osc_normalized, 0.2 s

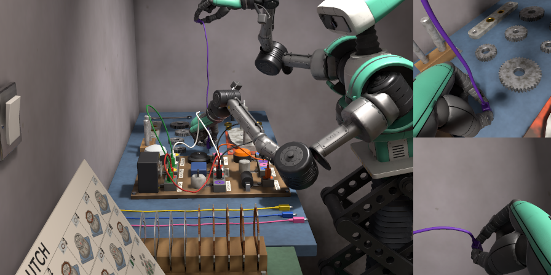R 543 -178 404, 70 -38 -61, 71 41 57, 1, tips 14 35 124, 16 58 124, 7 45 62, -10 43 56, -22 42 51. L 523 -111 29, -16 -35 -92, -88 47 -3, 0, tips 15 -37 124, 16 -58 125, 7 -45 62, -10 -42 56, -22 -42 51. Base. Camera 511 1677 591, 1 -96 -29, -100 0 -2

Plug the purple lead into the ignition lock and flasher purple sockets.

[-0.065, 0.070, 0.004, 0.056, 0.072, 0.041, 1.00, 0.000, 0.000, 0.000, 0.000, 0.000, 0.000, 0.000, 0.000, 0.000, 0.000, 0.000, 0.000, 0.000, 0.000, 0.000, -0.005, 0.033, 0.178, 0.000, 0.000, 0.000, 0.99, 0.000, 0.000, 0.000, 0.000, 0.000, 0.000, 0.000, 0.000, 0.000, 0.000, 0.000, 0.000, 0.000, 0.000, 0.000, 0.000, 0.000, 0.000]
